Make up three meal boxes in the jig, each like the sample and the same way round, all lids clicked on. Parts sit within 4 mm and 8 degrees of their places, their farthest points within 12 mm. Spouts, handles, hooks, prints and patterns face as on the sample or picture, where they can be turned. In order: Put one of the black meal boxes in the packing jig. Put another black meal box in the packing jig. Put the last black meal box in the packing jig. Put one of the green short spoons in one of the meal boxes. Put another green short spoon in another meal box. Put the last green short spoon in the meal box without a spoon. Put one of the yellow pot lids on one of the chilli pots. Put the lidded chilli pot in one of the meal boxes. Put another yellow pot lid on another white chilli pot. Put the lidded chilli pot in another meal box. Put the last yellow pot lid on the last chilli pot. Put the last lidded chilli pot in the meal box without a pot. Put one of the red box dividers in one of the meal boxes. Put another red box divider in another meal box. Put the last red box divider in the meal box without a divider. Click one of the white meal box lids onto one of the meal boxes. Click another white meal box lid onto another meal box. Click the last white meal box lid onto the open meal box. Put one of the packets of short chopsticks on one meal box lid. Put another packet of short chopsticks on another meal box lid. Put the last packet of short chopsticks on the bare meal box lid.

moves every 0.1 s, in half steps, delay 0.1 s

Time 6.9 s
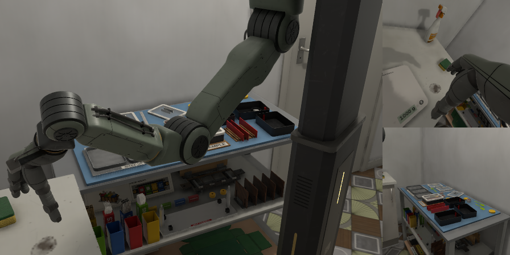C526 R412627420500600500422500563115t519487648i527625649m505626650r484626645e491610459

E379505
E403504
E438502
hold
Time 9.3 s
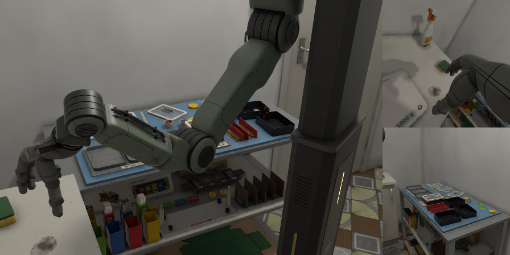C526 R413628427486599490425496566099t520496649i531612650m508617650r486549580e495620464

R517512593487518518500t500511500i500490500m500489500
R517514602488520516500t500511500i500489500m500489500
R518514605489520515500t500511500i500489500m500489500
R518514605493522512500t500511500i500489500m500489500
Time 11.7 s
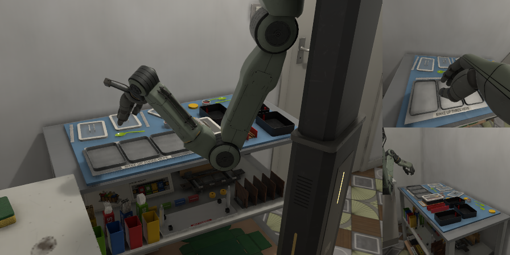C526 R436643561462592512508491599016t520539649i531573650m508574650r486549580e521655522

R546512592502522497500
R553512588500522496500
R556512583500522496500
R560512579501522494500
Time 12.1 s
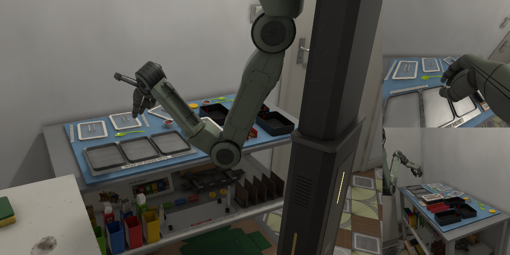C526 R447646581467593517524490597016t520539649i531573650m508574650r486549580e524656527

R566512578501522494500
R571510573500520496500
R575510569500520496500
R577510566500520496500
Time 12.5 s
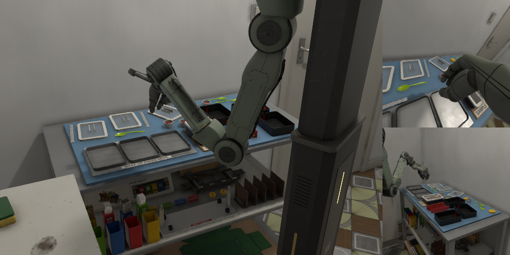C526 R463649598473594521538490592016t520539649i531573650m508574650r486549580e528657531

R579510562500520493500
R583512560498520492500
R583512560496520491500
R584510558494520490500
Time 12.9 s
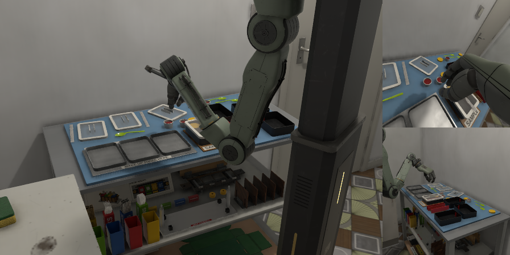C526 R481651612481595523551490585016t520539649i531573650m508574650r486549580e533657534

R584508558493520492500
R584510558493520492500
R584510558493520492500
R583510560494518494500
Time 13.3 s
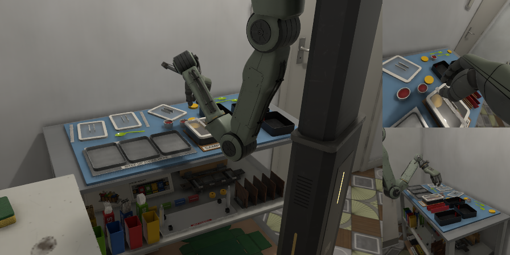C526 R500654625490598519563491577016t520539649i531573650m508574650r486549580e535657539

R583510560494518494500
R586510559492520493500
R586510559491520495500
R585510561491518495500
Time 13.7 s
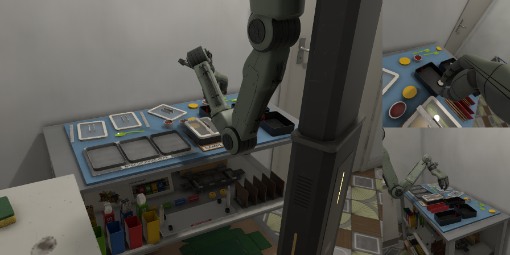C526 R519656638495599514573494568016t520539649i531573650m508574650r486549580e536656546

R585510561489518496500
R585510561486518496500
R584510563486520496500
R584510563489520496500
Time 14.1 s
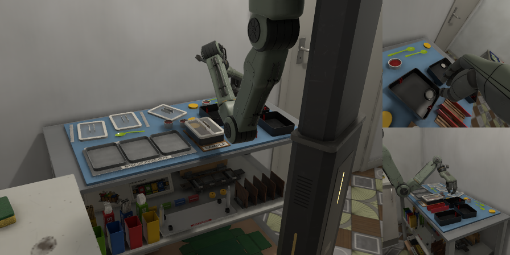C526 R539659650499600504582499558016t520539649i531573650m508574650r486549580e538652558

R587510562494518499500
R586510559498518499500
R587508557501518498500
R586508559501518498500
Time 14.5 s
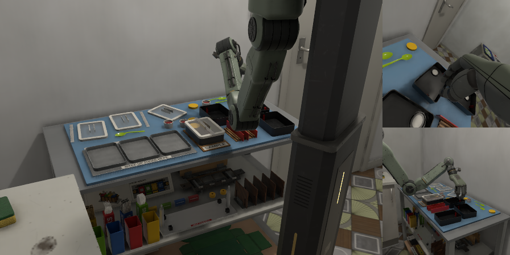C526 R558661663499600499589501545016t520539649i531573650m508574650r486549580e543647571

R585510561501518498500
R581514559503518499500
R576518553503516499500
R554524538501512498500
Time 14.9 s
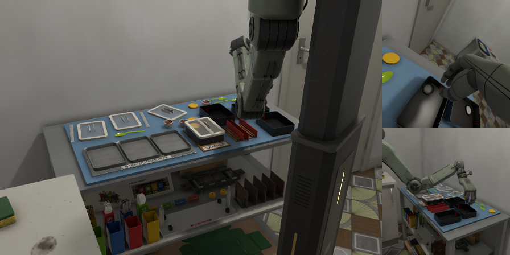C526 R577664676499600499595501533016t520539649i531573650m508574650r486549580e550641582

R529530522
R509522508503502499500
hold
R499500502
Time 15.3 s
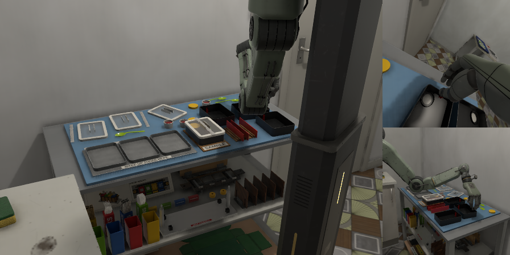C526 R583669680499600500596501528016t520539649i531573650m508574650r486549580e553638585

R499500502
hold
R501510498
R502524497
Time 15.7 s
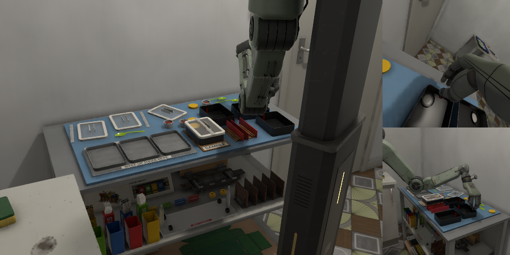C526 R583669680500600500596500529016t520539649i531573650m508574650r486549580e553638585

R503532495
R502534497500502500500
R501534498
R500532500
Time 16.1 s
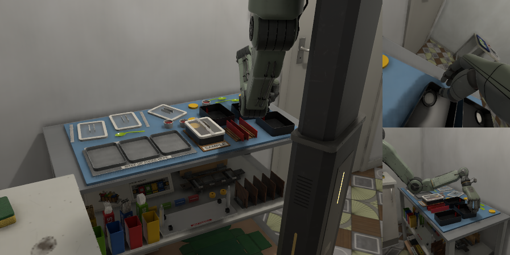C526 R583676679500600500596500528016t520539649i531573650m508574650r486549580e553639583

R500530500
R501526498
R501516498
R500506500
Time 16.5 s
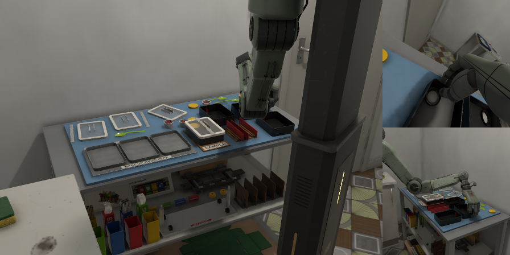C526 R583683679500600500596500528016t520539649i531573650m508574650r486549580e553641582

hold
Rt500502500i500498500m500499500
Rt500505500i500494500m500495500
Rt499505500i500494500m500495500
Rt499505500i500493500m500495500
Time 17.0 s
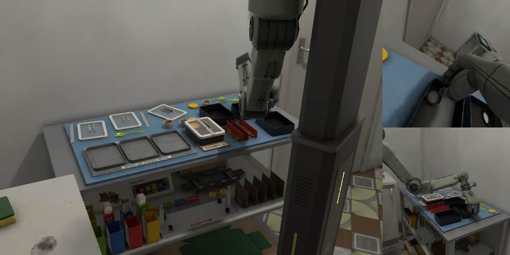C526 R583683679500600500596500528010t520541649i531570651m508571650r486549580e553641582

Rt500505500i500493500m500494500
Rt500505500m500495500
Rt500505500i500496499m500494500
Rt500505498i499495498m500499499r500500499
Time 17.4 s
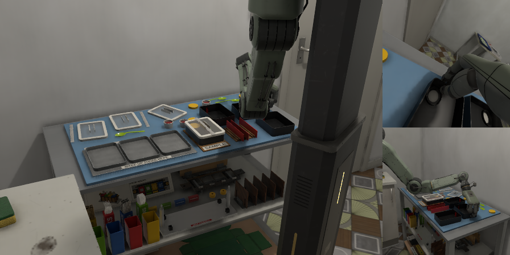C526 R583683679500600500596500528000t519545649i531564651m508565650r486549580e553641582

Rt501511496i498493497m500497497r500500496
Rt502516493i497491496m499495496
Rr500500496
Ri498491497m499493497r500500497
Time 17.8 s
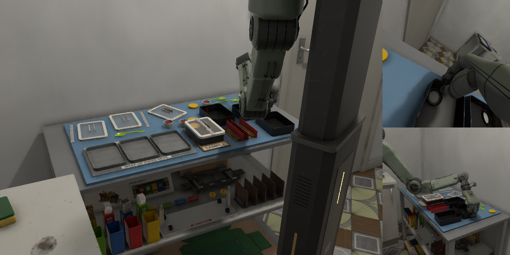C526 R583683679500600500596500528000t519547649i531563650m508565649r486549577e553641582

R500484500t502515495r500500497
R500462500r500500497
R497440498501498498500r500501497
R491424495500496500500
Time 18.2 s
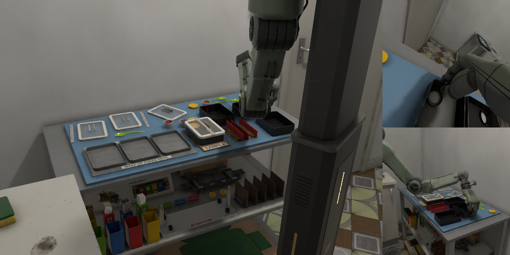C526 R583679679500600500596500528000t519547648i531562650m508564649r486549573e553640583

R474424485500490500500t503516495r500501497
R454436476498482499500
R433460464498472499500r500501497
R419482453499466502500
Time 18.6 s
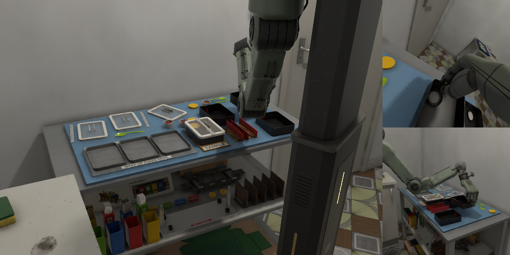C526 R576662675501600501593499538000t519547649i531562650m508564649r486550570e549642580

R412494449499464502500
R412498449497464501500
R411502451497464501500
R411502451499464502500
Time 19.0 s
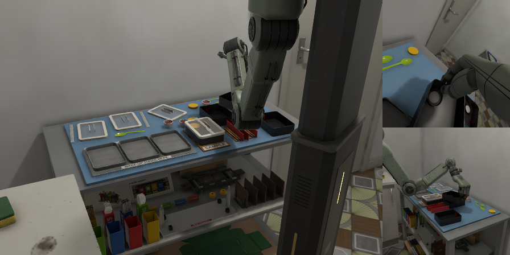C526 R560661666501600500581499559000t519547649i531562650m508564649r486551568e546647571

R411500451499462502500
R411500451497462501500
R411500451497464501500
R411500451499464502500
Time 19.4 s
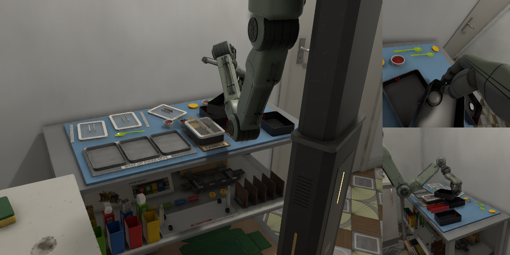C526 R538661653501600500559499581000t519547649i531562650m508564649r486551568e541653557

R411500451499462502500
R411500451499462502500
R411500451499464502500
R409502450499464502500
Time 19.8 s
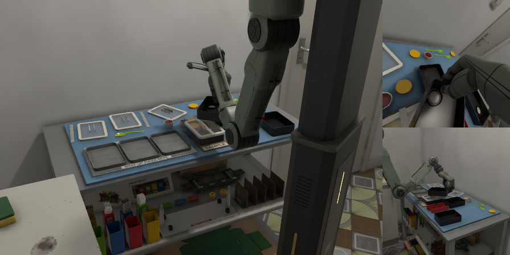C526 R521660644501600500538499593000t519547649i531562650m508564649r486551568e539655551

R411500451499462502500
R412500449497462501500
R411500451497464501500
R411500451499464502500
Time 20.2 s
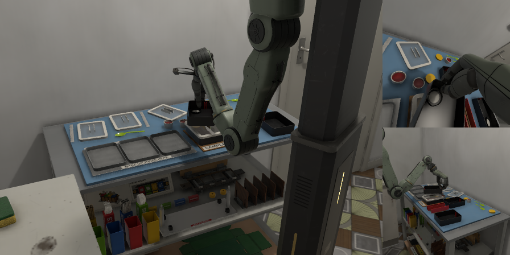C526 R502660633501600500511499599000t519547649i531562650m508564649r486551568e537656545

R411500451499462502500
R411500451499462502500
R411504451499464502500
R413514452496464502500
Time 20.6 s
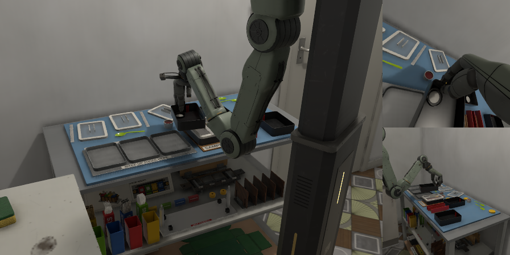C526 R482660622501600501483499599000t519547649i531562650m508564649r486551568e535657542

R423534458497468501500
R438554467499474502500
R464560479499484502500
R487550490
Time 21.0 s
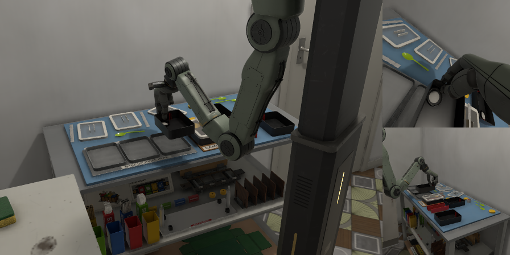C526 R465668612502600500459501591000t519547649i531562650m508564649r486551568e535657537

R498530496
hold
R499502502
hold
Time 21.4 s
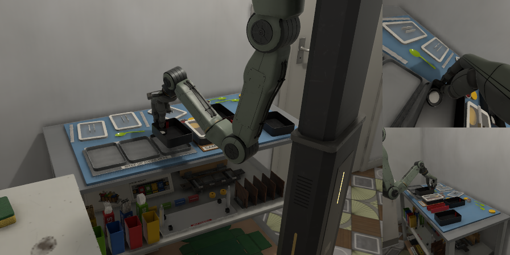C526 R464674612501600500459501591000t519547649i531562650m508565649r486551568e536658536

hold
R500504500502504501500
R500510500503508499500
R497512501505510496500
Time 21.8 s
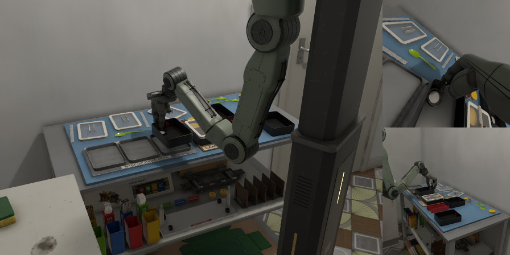C526 R464674612501600500460500592000t519547649i531562650m508565649r486551568e536658536

R497512501505512496500
R498514499
R500518496500502500500
R500520496495500504500
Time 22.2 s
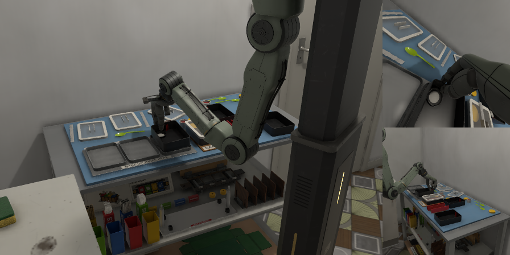C526 R464677612503600503466498594000t519547649i531562650m508565649r486551568e536658534

R502522501493500505500
R502514504494500503500
R501506503t503517494m500495498r500501499
hold
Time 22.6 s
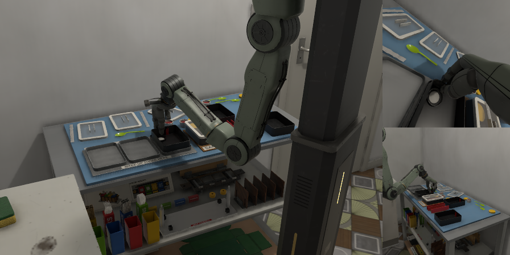C526 R464681612500600499466501594000t519547649i531562650m508564649r486551568e538658534

hold
Rt502510497i499495498m500497499
Rt500502500i500499500m500499500
Rt500499500i500501500m499500500
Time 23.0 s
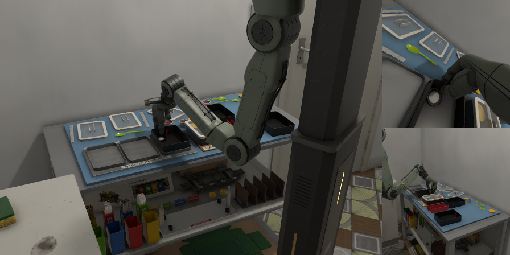C526 R464681612500600499466501594000t519547649i531562650m508564649r486552567e538658534

Rm500501500
Rt500500499i500501500m500502500
Rt500500499i500502500
Rt500496499i500506500m500506500
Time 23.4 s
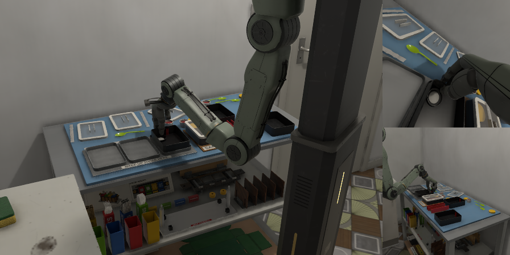C526 R464681612500600498466502594001t519544649i531563651m508565649r486552567e538658534

Rt500493500i501512500m500510501r500498505
Rt501493500i500509499m500512501r500497508
Rt501498500r500497508
Ri499500500m500500501r500499507
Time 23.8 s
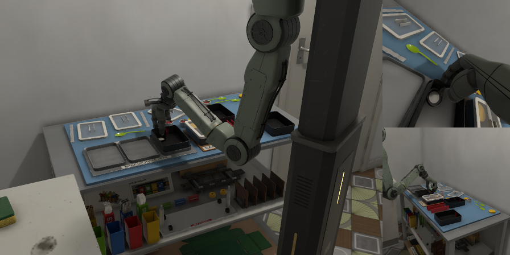C526 R464681612500600498466502594015t519538648i532573650m508574649r486550571e538658534

Rt500502500m500497500r500500505
Rm500496500
hold
Rr500500501
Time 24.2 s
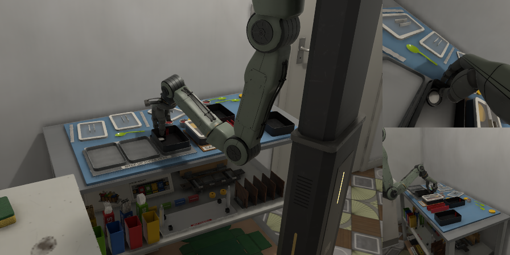C526 R464681612500600498466502594014t519539648i531573650m508573650r486549579e538658534

R500492500
R500474500
R504456505500504500500
R517444515500512500500
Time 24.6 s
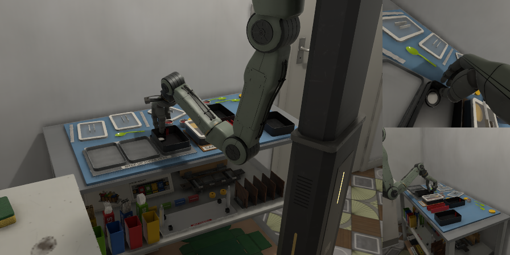C526 R464677612500600499467501594014t519539648i531573650m508573650r486549580e537658535

R532446528500520500500t500499500i500501500m500501500
R548466542500528500500
R557488549498534499500
R559496550501536498500
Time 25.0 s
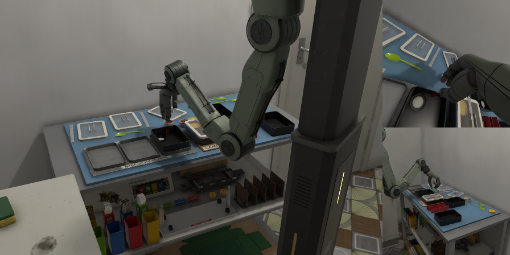C526 R474668620499600498487502599016t519539648i531574650m508573650r486549580e533657540

R559496550501536498500
R559496550501536498500
R559496550501536498500
R559496550501536498500
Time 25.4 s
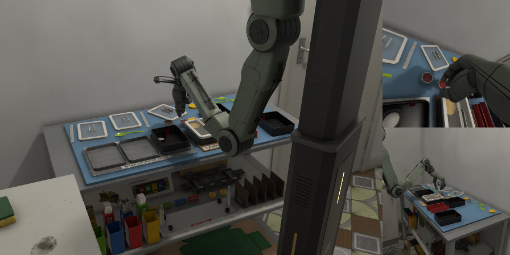C526 R487667631499600499515501599016t519539648i531574650m508574650r486549580e533655545

R559496550501536498500
R559496550501536498500
R559498550501534498500
R559496550501534498500
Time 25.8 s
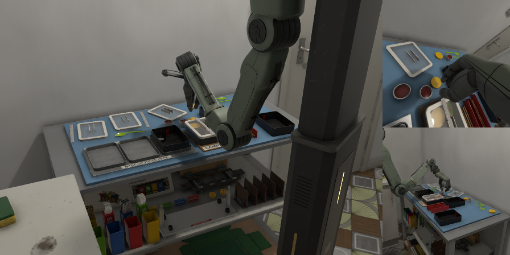C526 R498667641499600499538501592016t519539648i531574650m508574650r486549580e532654550

R559496550501536498500
R560494551501536498500
R559496550501536498500
R559496550501536498500
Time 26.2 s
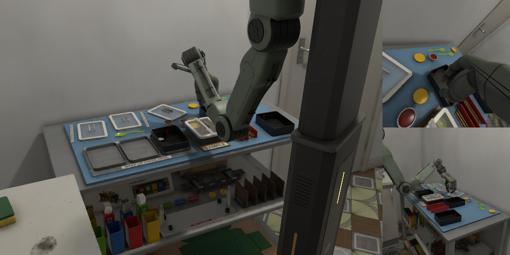C526 R513666654499600499564501576016t519539648i531574650m508574650r486549580e531650561

R559496550501536498500
R559496550501536498500
R559498550501534498500
R557502549503534499500
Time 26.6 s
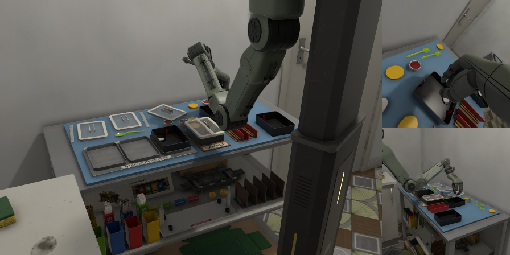C526 R525665664500600499581501559016t519539648i531574650m508574650r486549580e531646570

R548510542503530499500
R532520525501520498500
R516522512501510498500
R504512505
